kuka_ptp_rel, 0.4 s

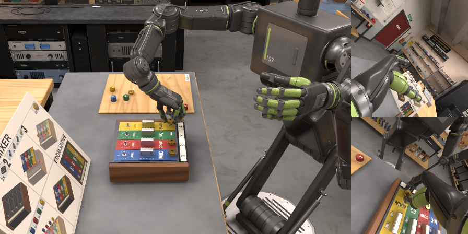R joints 93 30 -107 74 133 -87 -109, 451 -133 101, -1 0 -100, -84 54 1, 17, tips 16 31 124, 24 63 125, 6 63 125, -10 43 56, -22 42 51. L joints 22 28 19 138 43 -62 92, 469 256 419, 63 -77 9, -76 -64 -13, 96, tips 15 12 123, 21 -106 124, 4 -106 125, -13 -107 122, -28 -104 102. Torso joints 455. Base. Camera 1007 710 782, -47 -69 -55, -83 56 2

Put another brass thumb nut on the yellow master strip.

R: PTP_REL {A1 -0.30, A2 -0.11, A3 0.03, A4 -0.12, A5 -0.16, A6 0.16, A7 -0.07}
R: GRIP(2.2)
L: PTP_REL {A1 0.03, A2 -0.01, A3 -0.05, A4 -0.08, A5 -0.03, A6 0.03, A7 -0.03}
